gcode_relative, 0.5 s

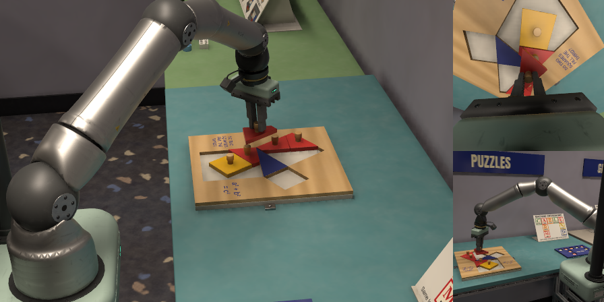R 462 527 92, 6 6 -100, -71 70 0, 16. Base. Camera 264 -1077 913, 7 87 -48, 99 -9 -3

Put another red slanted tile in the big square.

G91 G1 X-96.2 Y7.9 Z-20.1 A0.0 B0.0 C0.0 S0.3
